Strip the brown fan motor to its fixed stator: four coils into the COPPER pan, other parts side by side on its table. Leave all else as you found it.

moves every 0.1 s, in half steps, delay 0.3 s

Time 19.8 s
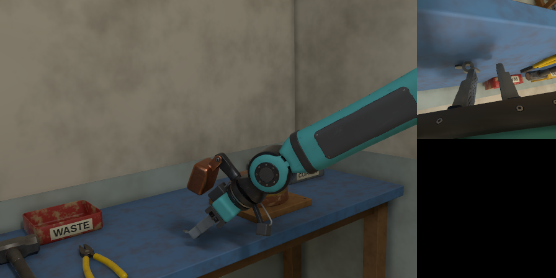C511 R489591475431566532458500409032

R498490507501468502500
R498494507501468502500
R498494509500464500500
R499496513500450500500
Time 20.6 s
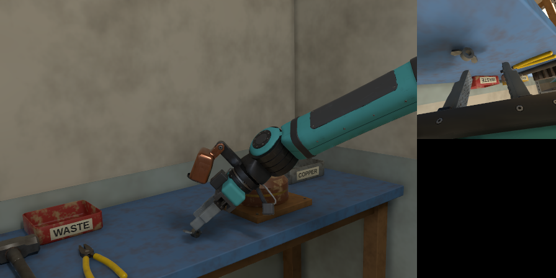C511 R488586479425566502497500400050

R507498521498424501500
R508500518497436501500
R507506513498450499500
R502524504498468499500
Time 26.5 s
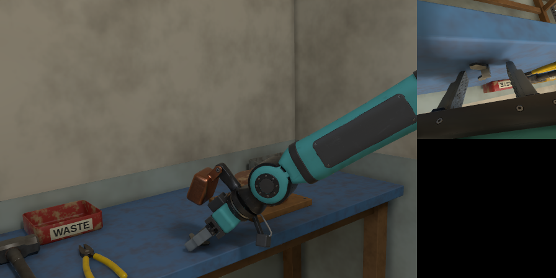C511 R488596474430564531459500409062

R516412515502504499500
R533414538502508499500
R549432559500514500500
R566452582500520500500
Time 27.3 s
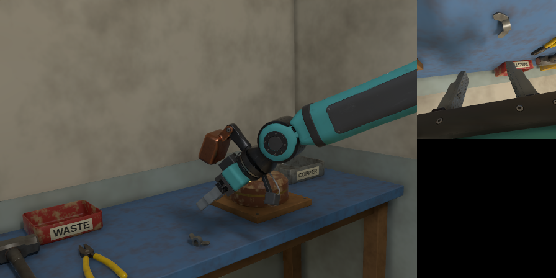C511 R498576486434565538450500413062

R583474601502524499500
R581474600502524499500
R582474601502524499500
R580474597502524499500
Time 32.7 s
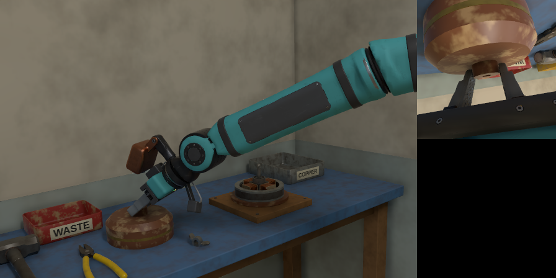C511 R455582492430564532458500409040

R502498499500500500514
hold
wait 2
R501492497
R502474499499500498500
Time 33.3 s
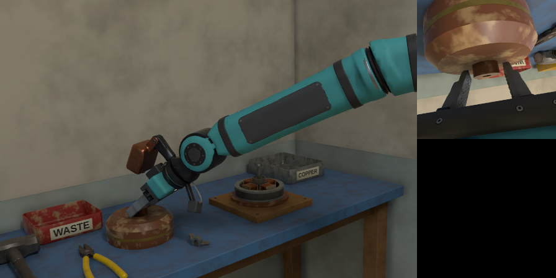C511 R455582492430564532458500409054

R506454499
R521442508499504498500
R543444517500506500500
R573456532500512500500
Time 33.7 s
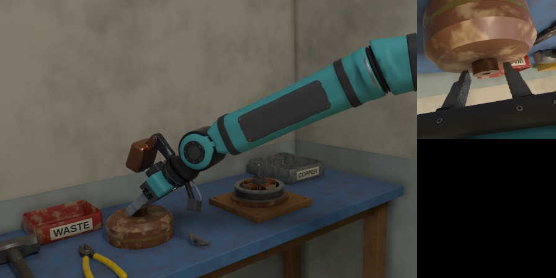C511 R455580492431564532458500409054

R597470544500514500500
R615480549500518500500
R620484553499518498500
R623482554501520497500
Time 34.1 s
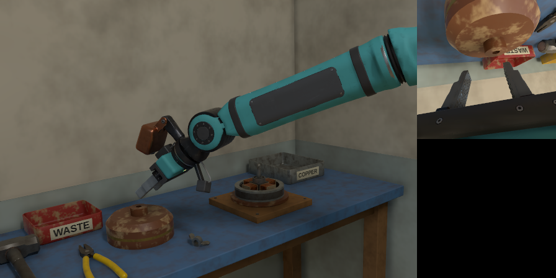C511 R463572496432565535454500411054

R623482556501520497500
R623482554502520499500
R623482554499520498500
R622484554499520498500
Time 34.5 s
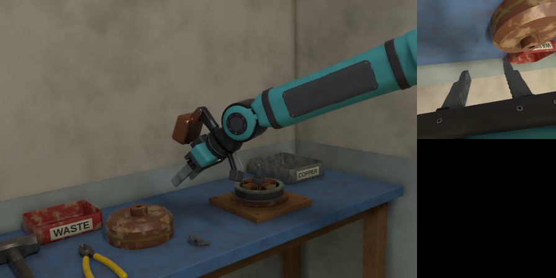C511 R484569506437565542444500417054

R624482555499520498500
R624484555502518499500
R623482554501518499500
R616486551500518497500
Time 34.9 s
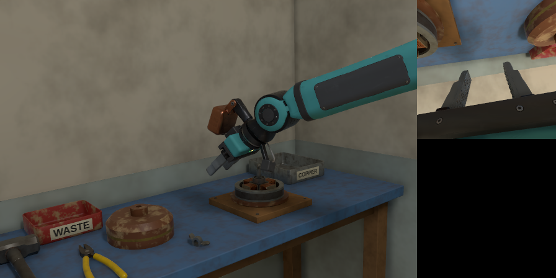C511 R505566515442566549435499424054

R601492549500518497500
R573512545500514497500
R543536542500510500500
R508562539
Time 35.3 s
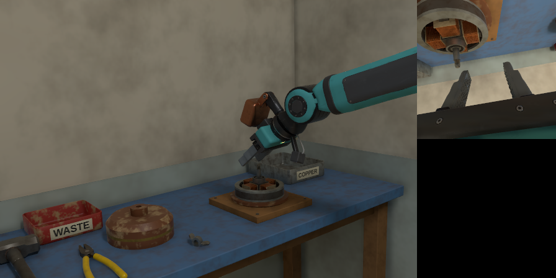C511 R526564525448566554427500431054

R488572535
R481562529
R485544518
R492520509
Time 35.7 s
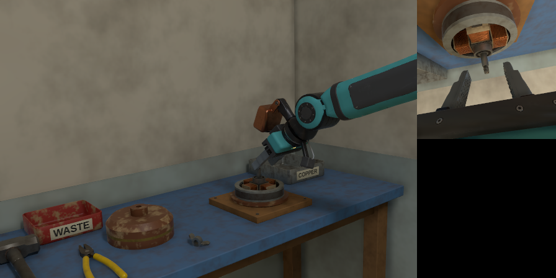C511 R533571533451566557424499436054

hold
R501498498
hold
hold
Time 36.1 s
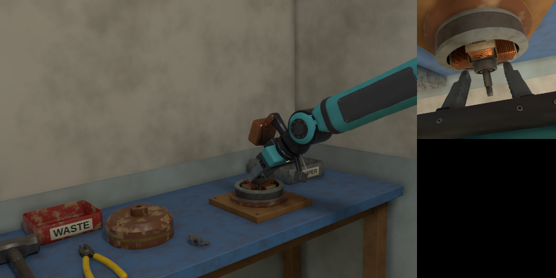C511 R530579536452566557423500436054

R501498498500500500460
R501498498500500500460
R501498498500500500461
hold
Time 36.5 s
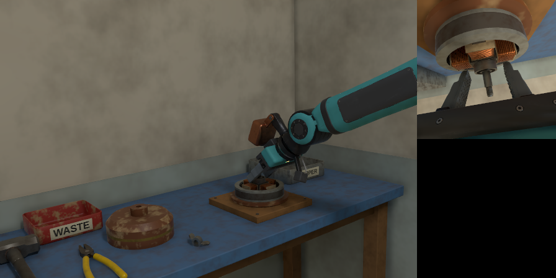C511 R530579536452566557423500436050

R501494498
R501478498
R501458498503500500500
R503434497
R501422496
R498426490500498500500
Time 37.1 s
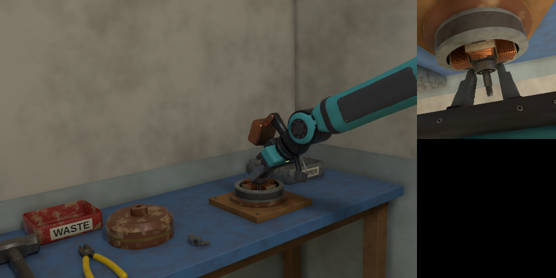C511 R530578536452566557423500436034

R492448478500496500500
R482482456500492500500
R471514433500488500500
R459540411500484500500
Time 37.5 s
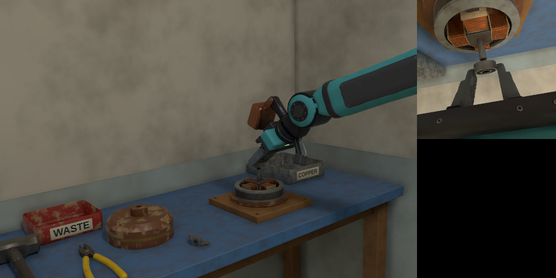C511 R530567536452566558424500435034

R451552396499480501500
R448556387499478501500
R447556384499478501500
R447556383500478500500
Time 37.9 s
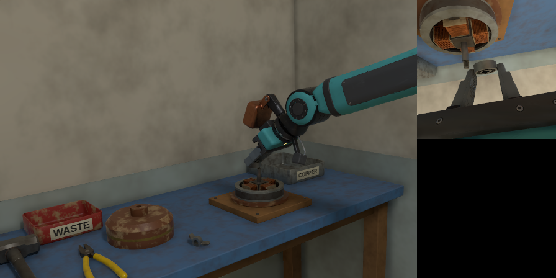C511 R526566528449566555427501432034

R447558387500478500500
R452554397498480501500
R461550412498482501500
R475552441
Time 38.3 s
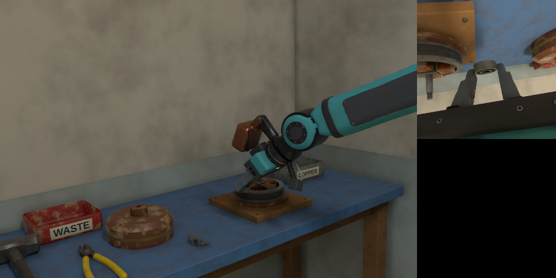C511 R516577506442566548437501422034

R488556467
R497552488
R500540493500498500500
R501520497
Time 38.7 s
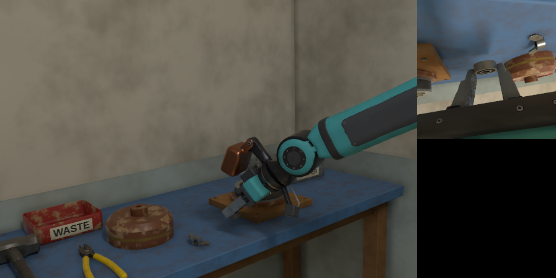C511 R508587490437566541446501416034

hold
hold
R502498499500500500540
R502498499500500500540
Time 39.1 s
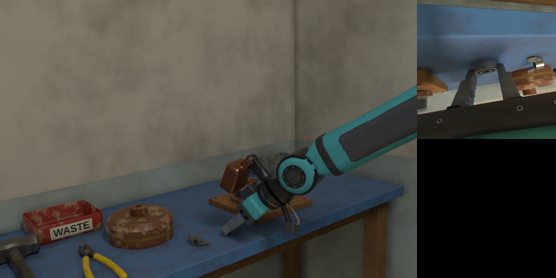C511 R508595489437566540447500415034

R502498499500500500540
R502498499500500500521
hold
R502484499
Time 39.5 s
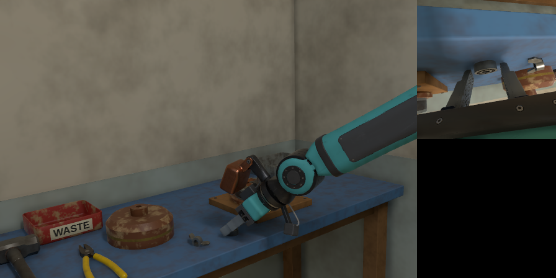C511 R508596489436566540447500415055

R501462497
R502430499
R503402498
R507384507498498497500
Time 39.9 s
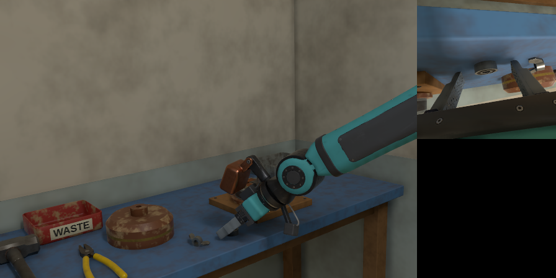C511 R508595489437566540447500415076

R513378520494496490500
R523394544487490480500
R536420570482482467500
R547454591476476456500
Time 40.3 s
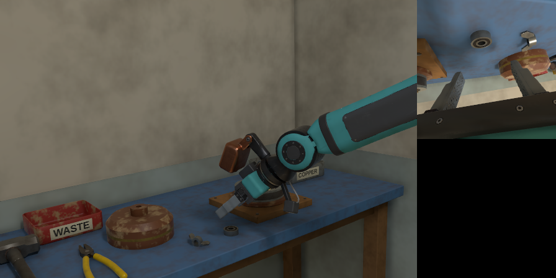C511 R508581489437566540447500415076

R554478605475472447500
R559492613476472443500
R560498615478472442500
R562500613482472443500
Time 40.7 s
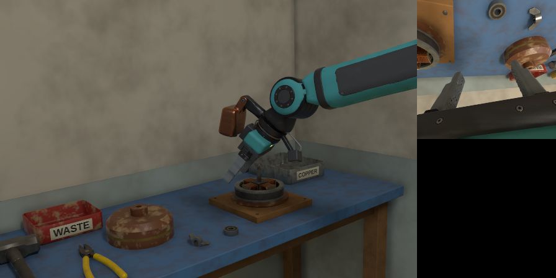C511 R513565500447580527455500411076

R561504610485474444500
R552520593488478451500
R540546570492484461500
R525562542497490474500
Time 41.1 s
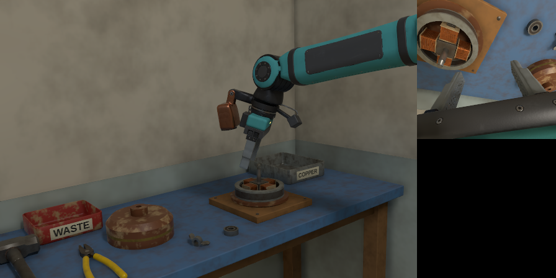C511 R523565520474596508472500404076

R516560519
R507540505
R504520499
hold
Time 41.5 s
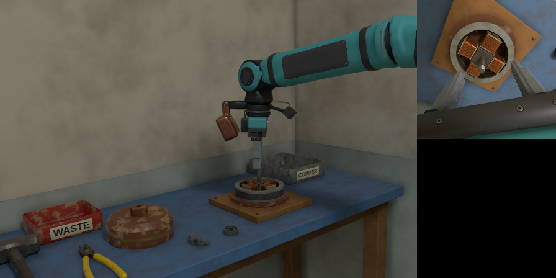C511 R531571534498600500483499401076

hold
hold
R502506500
R502516500500498500500
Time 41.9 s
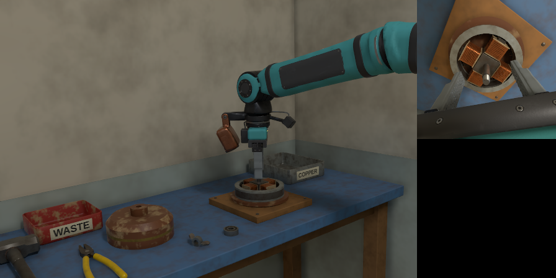C511 R531577535500600500484500401076

R502524500
R502528498
R502532498
R502536498
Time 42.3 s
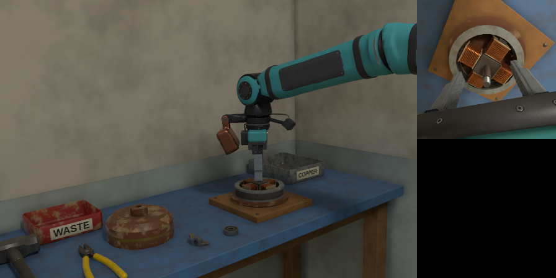C511 R531579535500600500484500401076

R502532500
R502526500
R504514497
hold
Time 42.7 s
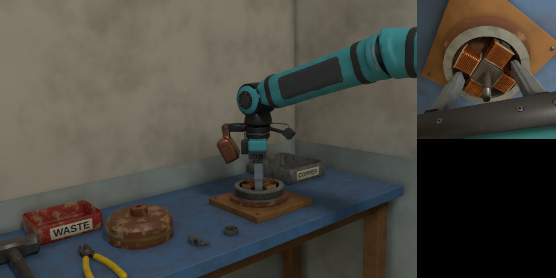C511 R531585535500600500484500401076

R502498498
hold
hold
R502496498500500502534
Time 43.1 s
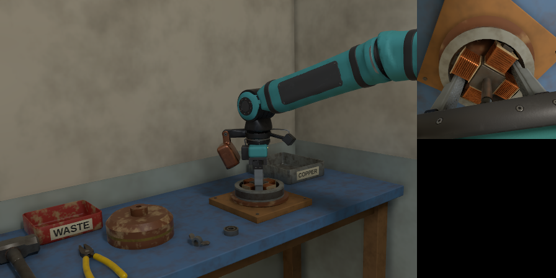C511 R532588535500600500484500401076

hold
hold
hold
hold
R502494500
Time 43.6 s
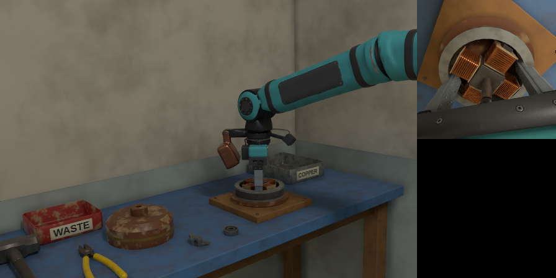C511 R531588535500600500484500401089

R502484500
R502472500
R502452498
R502438498
R502426498
R500418498
R495408497
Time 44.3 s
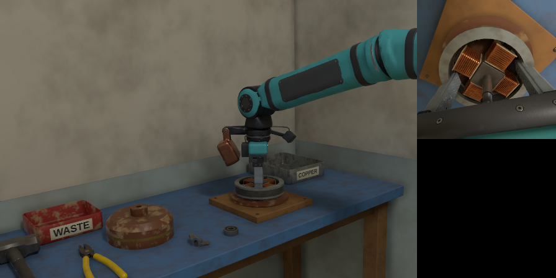C511 R531585535500600500484500401090

R489406492
R467426483500496500500
R445454470500490500500
R417486460500486500500
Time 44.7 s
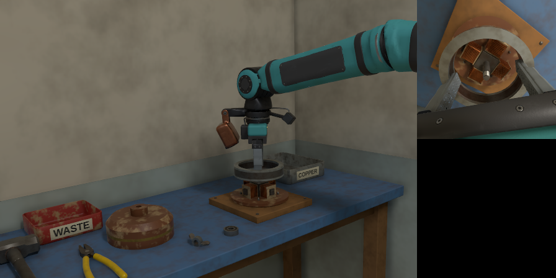C511 R531572535500600500484500401090

R401502451500482500500
R391508446500482500500
R387510443500482502500
R389512446500482502500
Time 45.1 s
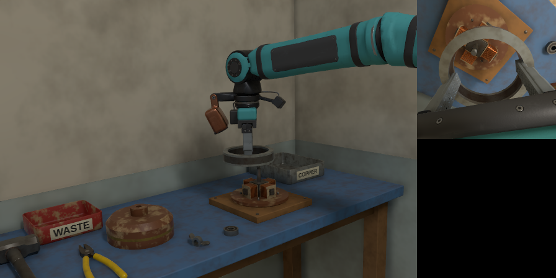C511 R522563531500600500489500401090

R395520449500482502500
R414538458500484500500
R437562468500490500500
R467588480500494500500
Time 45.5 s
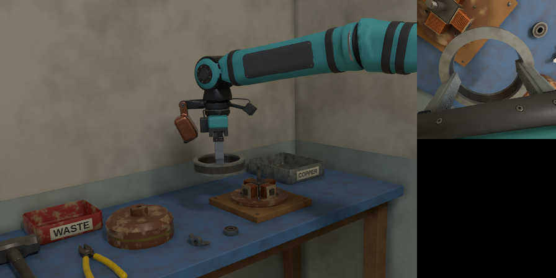C511 R502566521500600500500500400090

R489600491
R500592496
R502574498
R504550498
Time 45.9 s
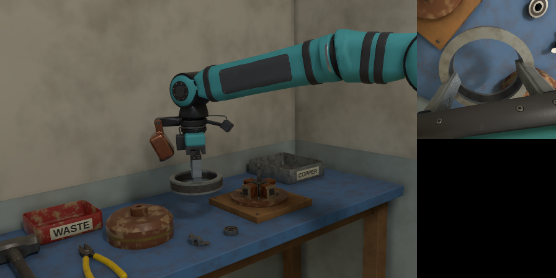C511 R489577515500600500508500400090

R504532498
R502514498
R502502498
hold
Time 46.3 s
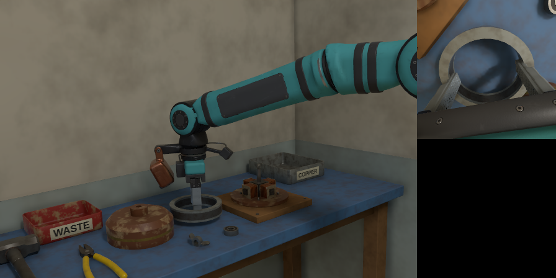C511 R489593515500600500508500400090

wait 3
R502494498500500500490
R502496498500500502490
R502494498500500500490
hold
hold
R502496498500500502466
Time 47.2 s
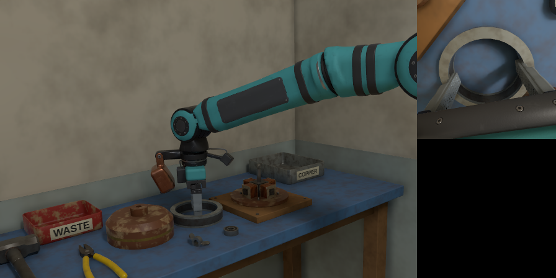C511 R489595515500600500509500400090

hold
hold
hold
hold
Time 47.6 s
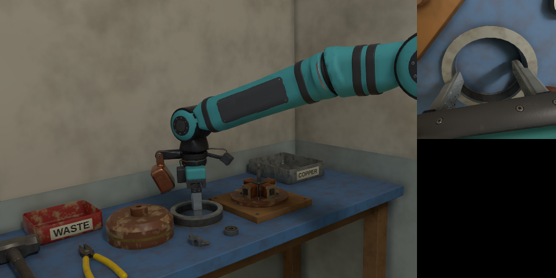C511 R489595515500600499508499400072

R502494500
R502478500
R502456498
R508432499500506504500
R518418500499512508500
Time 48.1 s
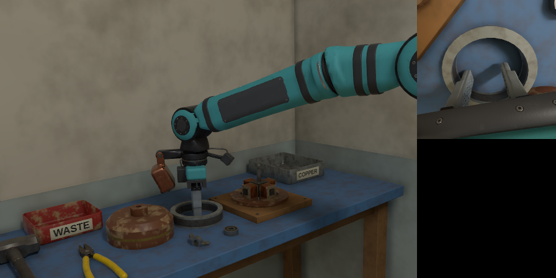C511 R489595515499600499509500400046

R540428503500524520500
R560448505502536530500
R582468510505548542500
R595476512508556548500
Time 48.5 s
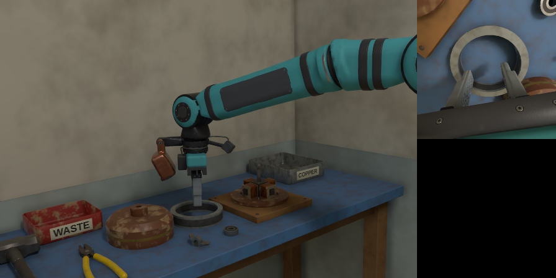C511 R490586515497600499506499400046

R603478516514560551500
R606478518519562551500
R609478520524564549500
R609476521528564547500
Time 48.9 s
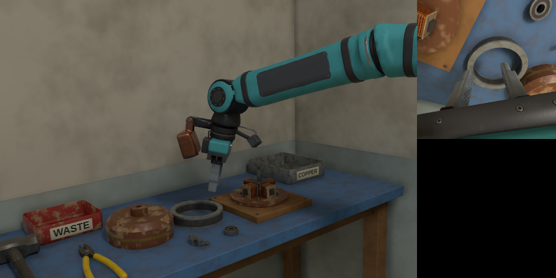C511 R502579517476597505479500402046

R607476521532560542500
R604478521534556535500
R585490521530546527500
R561506519524536519500
